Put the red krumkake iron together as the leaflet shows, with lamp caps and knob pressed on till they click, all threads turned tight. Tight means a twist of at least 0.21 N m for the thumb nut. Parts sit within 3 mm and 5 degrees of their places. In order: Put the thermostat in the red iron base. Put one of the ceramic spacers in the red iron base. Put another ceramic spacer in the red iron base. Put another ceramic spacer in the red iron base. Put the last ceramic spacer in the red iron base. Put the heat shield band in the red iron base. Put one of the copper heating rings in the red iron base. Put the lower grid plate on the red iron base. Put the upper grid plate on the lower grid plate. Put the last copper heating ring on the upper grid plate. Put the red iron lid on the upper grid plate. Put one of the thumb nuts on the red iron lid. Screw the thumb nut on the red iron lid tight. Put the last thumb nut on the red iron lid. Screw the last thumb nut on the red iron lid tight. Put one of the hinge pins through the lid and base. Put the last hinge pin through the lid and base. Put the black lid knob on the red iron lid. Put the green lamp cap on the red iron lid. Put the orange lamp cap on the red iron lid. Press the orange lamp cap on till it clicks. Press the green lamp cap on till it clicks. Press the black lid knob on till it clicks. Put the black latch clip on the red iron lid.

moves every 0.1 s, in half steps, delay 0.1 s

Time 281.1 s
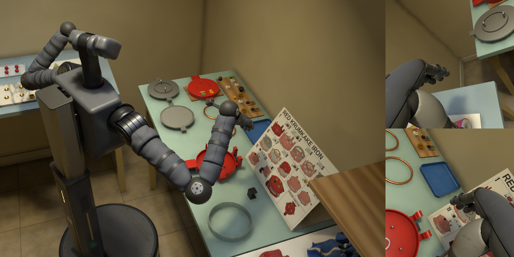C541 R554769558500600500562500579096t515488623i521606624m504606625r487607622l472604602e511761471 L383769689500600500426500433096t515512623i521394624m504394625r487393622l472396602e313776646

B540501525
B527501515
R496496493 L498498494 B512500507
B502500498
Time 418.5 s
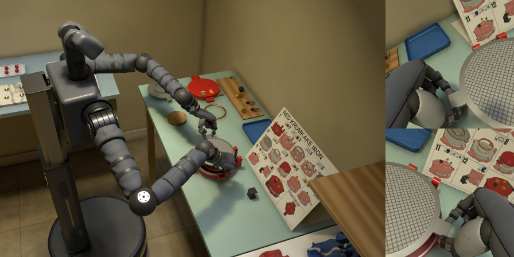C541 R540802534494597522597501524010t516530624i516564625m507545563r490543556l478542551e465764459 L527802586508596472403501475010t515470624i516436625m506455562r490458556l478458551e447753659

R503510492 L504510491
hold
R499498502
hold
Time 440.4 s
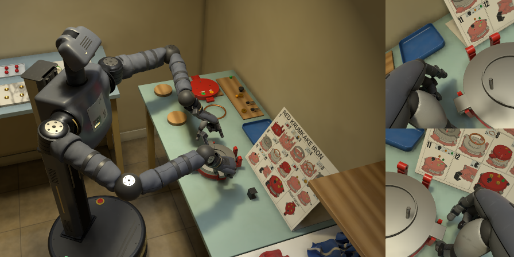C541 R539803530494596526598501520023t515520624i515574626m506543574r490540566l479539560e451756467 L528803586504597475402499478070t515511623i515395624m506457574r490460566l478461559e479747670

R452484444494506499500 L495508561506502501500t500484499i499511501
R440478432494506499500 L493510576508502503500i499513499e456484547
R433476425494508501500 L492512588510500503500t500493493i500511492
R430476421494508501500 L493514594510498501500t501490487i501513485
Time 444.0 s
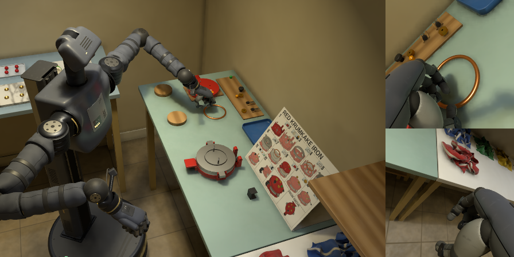C541 R460776440500600500599500487023t515520624i515574626m506543574r490540566l479539560e358738431 L524814651500600500402500479008t517470606i518437607m506457575r490460566l479461559e441741696

L500540498
L500534498
L500526500
L500514500
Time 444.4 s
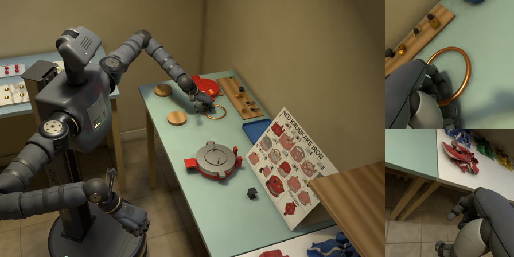C541 R460776440500600500599500487023t515520624i515574626m506543574r490540566l479539560e358738431 L524823651500600500402500479008t517470606i518437607m506457575r490460566l479461559e444742695

L498508500t501500500i500499501
Lt501496501i501504501
Li500504501
hold
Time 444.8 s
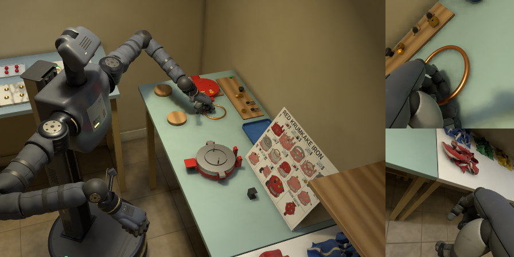C541 R460776440500600500599500487023t515520624i515574626m506543574r490540566l479539560e358738431 L524823651501600500402501479007t517469606i518437607m506457575r490460566l479461559e444742695

Lt500497500i500504501
Li500504501
Lt500498500i500504501
Lt500498500i500504500
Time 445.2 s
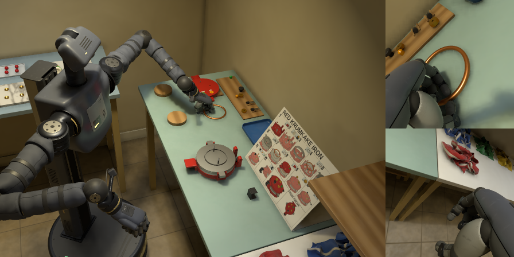C541 R460776440500600500599500487023t515520624i515574626m506543574r490540566l479539560e358738431 L524823651501600500402501479000t517465606i518442607m506457575r490460566l479461559e444742695

Lt500497500i500504500
Lt500502500i500500501
Lt501492495i502509495m500500498r500500499l500500499
Lt503482488i504517488m500500497r500500497l500500497
Lt504475481i505523482m500500497
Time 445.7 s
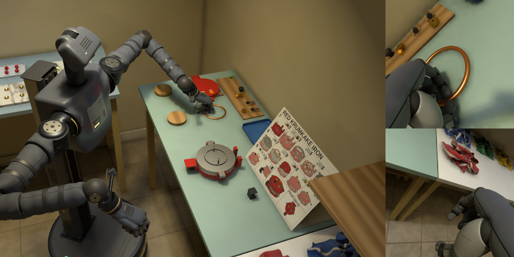C541 R460776440500600500599500487023t515520624i515574626m506543574r490540566l479539560e358738431 L524823651501600500402501479000t518463605i519445606m507457574r490460566l479461559e444742695

Lt504477484i505522483m500500497r500500497
Li505523483m500500497r500500497l500500498
Lm500500497l501499498
Lm500500497r500500497l501499498
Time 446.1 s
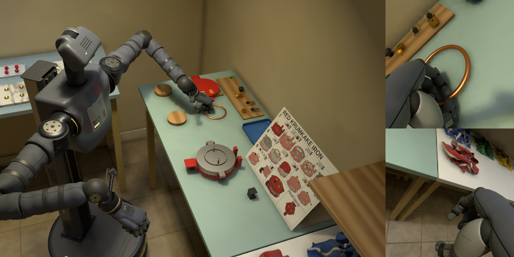C541 R460776440500600500599500487023t515520624i515574626m506543574r490540566l479539560e358738431 L524823651501600499402501479000t518461604i519445606m507457569r490460561l479460555e444742695

Lm500500497r500500497l500499498
hold
Lm500500497r500499497l500500498
L496502501
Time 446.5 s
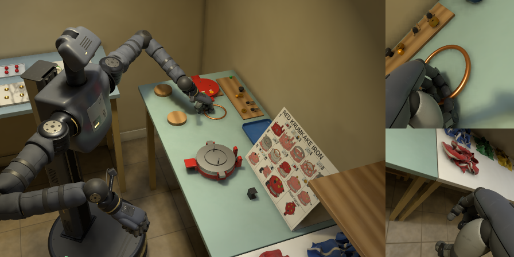C541 R460776440500600500599500487023t515520624i515574626m506543574r490540566l479539560e358738431 L524823651501600499402501479000t518461604i519445606m507457566r491460559l479459553e444742695

L496494501m500500497l500499498
L496478501t504478485m500499498r499499499
L498462500
L498450486
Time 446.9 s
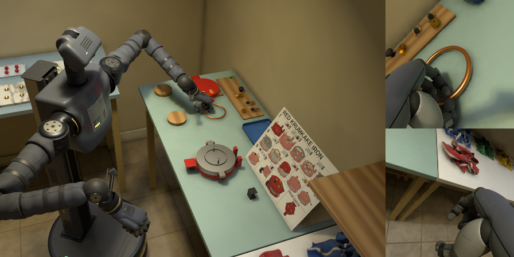C541 R460776440500600500599500487023t515520624i515574626m506543574r490540566l479539560e358738431 L524821651500600500402500479000t518461604i519445607m507456563r490459557l478458551e443742695

L499444462i506523481r500498499
L499450434
L499466411
L499478397502498502500e576510469
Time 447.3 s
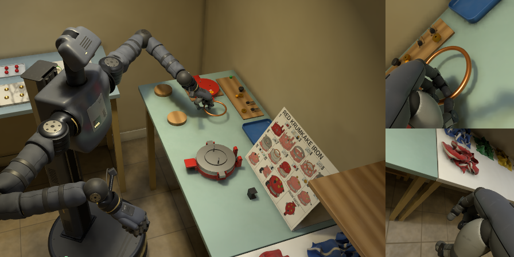C541 R460776440500600500599500487023t515520624i515574626m506543574r490540566l479539560e358738431 L523810639500600500402500479000t518461604i519445607m507456563r490457556l478458551e447742694

L497482393e583508460
L497480393e582506454
L495482394e581506448
L497480393
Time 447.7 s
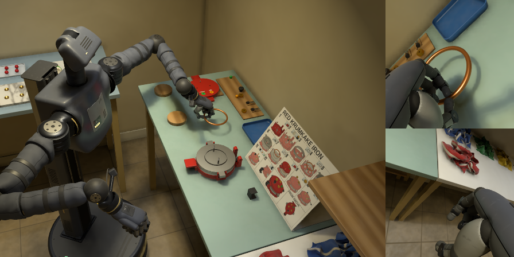C541 R460776440500600500599500487023t515520624i515574626m506543574r490540566l479539560e358738431 L522806616500600501402500478000t518461604i519445607m507456563r490457556l478458551e465743683

L497482393
L497482395
L497482395
L497480393e568498407
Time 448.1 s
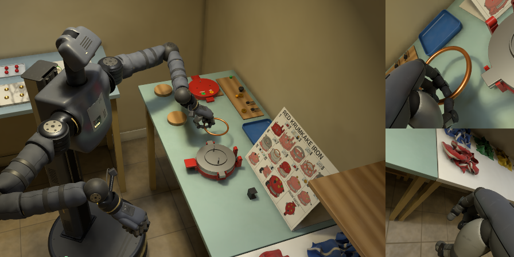C541 R460776440500600500599500487023t515520624i515574626m506543574r490540566l479539560e358738431 L522802596500600501402500478000t518461604i519445607m507456563r490457556l478458551e478745671

L495480394500498500500e561496404
L495480396e553494402
L497482395e544496399
L498484399e536496398
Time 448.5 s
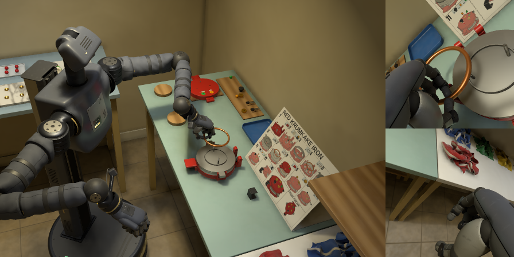C541 R460776440500600500599500487023t515520624i515574626m506543574r490540566l479539560e358738431 L521798570499600501403499477000t518461604i519445607m507456563r490457556l478458551e493744645

L497486406
L496500430
L499520464
L499528492
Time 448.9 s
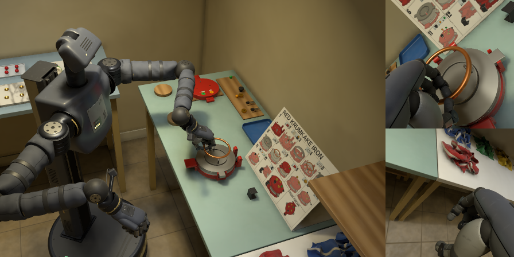C541 R460776440500600500599500487023t515520624i515574626m506543574r490540566l479539560e358739431 L520797555499600501403499477000t518461604i519445607m507456563r490457556l478458551e497744631

hold
hold
hold
Lt504478486i506523480m500499500
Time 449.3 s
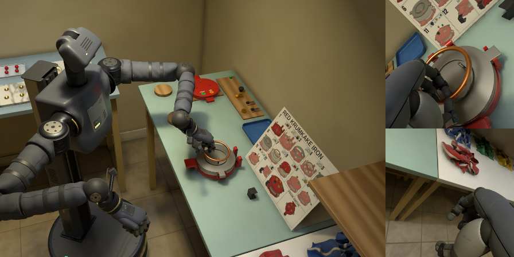C541 R460776440500600500599500487023t515520624i515574626m506543574r490540566l479539560e358739431 L520800555499600501403499477000t518461604i519445607m507456563r490457556l478458551e497746630

L500508502498500500500
L501526504492500499500
L499534504492500497500
L499530504493500497500
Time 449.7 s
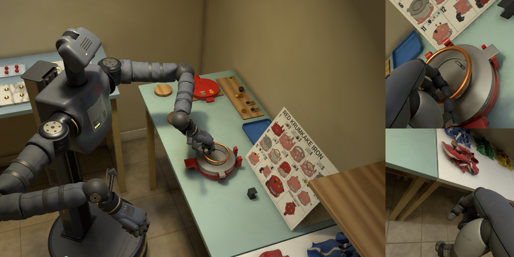C541 R460776440500600500599500487023t515520624i515574626m506543574r490540566l479539560e358739431 L520804555500600497403499477000t517461604i519445607m507455563r490457556l478458551e496749632

L498522502496500499500
L500520500
L500514500
hold
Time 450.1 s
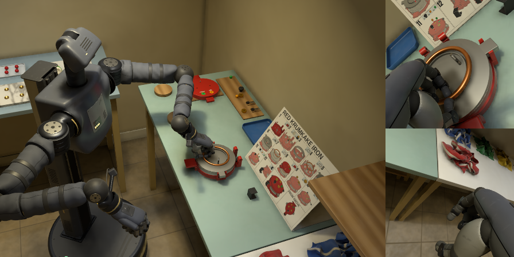C541 R460776440500600500599500487023t515520624i515574626m506543574r490540566l479539560e358739431 L520808555500600495403499477000t517461604i519445607m507455563r490457556l478458551e496752633

hold
L500502500t503483490i504519485
Lt501494497i502507496e500494500
Lt500501500i500499500
Lt500502500i499498500
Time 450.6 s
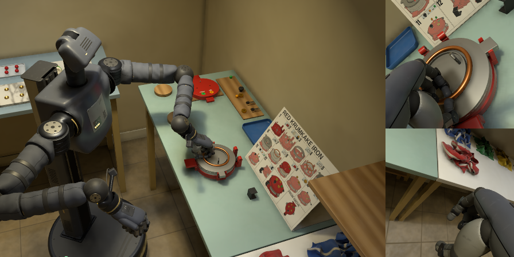C541 R460776440500600500599500487023t515520624i515574626m506543574r490540566l479539560e358738431 L520809555500600495403499477000t517462605i520445607m507455563r490457556l478458551e496751633

Lt500503500i498497500
Lt500504501i499496500
Lt501506501i499493501m500501505r500502504l500502504
Lt501504501i499492501m500501506r500501504l500501503
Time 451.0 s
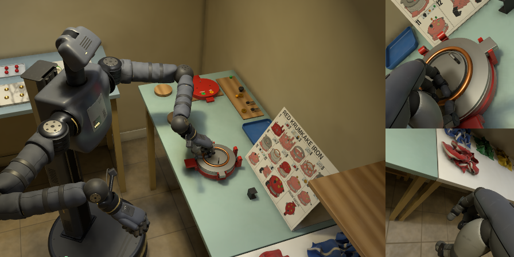C541 R460776440500600500599500487023t515520624i515574626m506543574r490540566l479539560e358738431 L520809555501600495403499477001t517465605i519443606m507455563r490457556l478458551e496751633

Lt500502500i499493501m500500506r500502507l501502506
Li499495501m500500506r500500504
L500498500m500501505r500500504l500500503
L500488500i500499501r500500502l500500502
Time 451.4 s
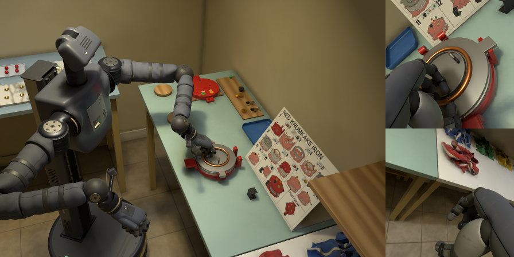C541 R460776440500600500599500487023t515520624i515574626m506543574r490540566l479539560e358738431 L520809555501600495403499477008t518469606i518435607m507455570r490459562l479461557e496751633

L500472500i500502500r500500502l500500502
L500456500t500500501i500503500m500500501
L500444500r500501501
L500428500r500501501e503462504
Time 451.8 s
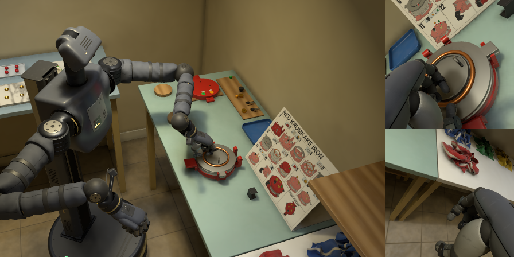C541 R460776440500600500599500487023t515520624i515574626m506543574r490540566l479539560e358738431 L520804555500600495403499477008t517469606i518435608m507457574r490459565l479461559e496749633

Re500504500 L500422502i500501500e500456502
L500432500
L498454500
L500474500
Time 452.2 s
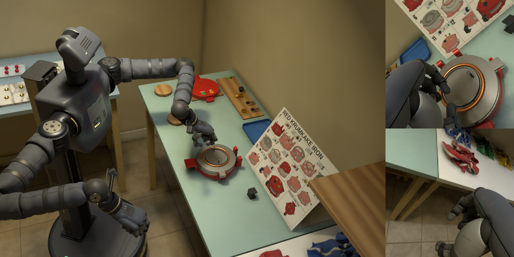C541 R460776440500600500599500487023t515520624i515574626m506543574r490540566l479539560e358739431 L520787555501600495403499477007t517469607i518437608m507457574r490460566l479461559e497740633

hold
hold
hold
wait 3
L502500500
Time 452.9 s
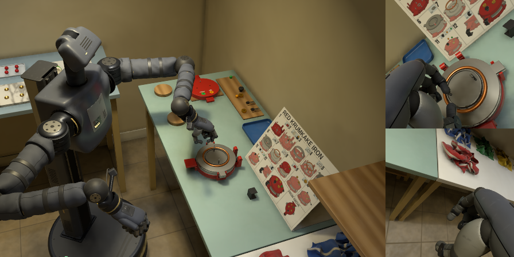C541 R460776440500600500599500487023t515520624i515574626m506543574r490540566l479539560e358738431 L520785555500600495403499477007t517469607i518437608m507457574r490460566l479461559e497740633

hold
L500500500
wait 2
E491500
E468500
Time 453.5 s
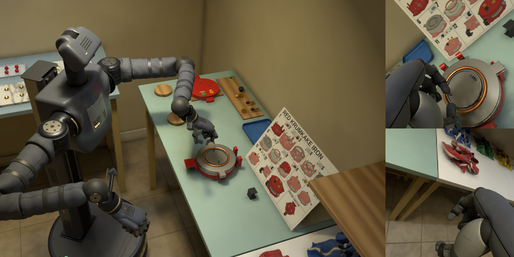C541 R460776440500600500599500487023t515520624i515574626m506543574r490540566l479539560e358738431 L520785555500600495403499477007t517469607i518437608m507457574r490460566l479461559e497740633

E439500
E420500
E420500
E442500
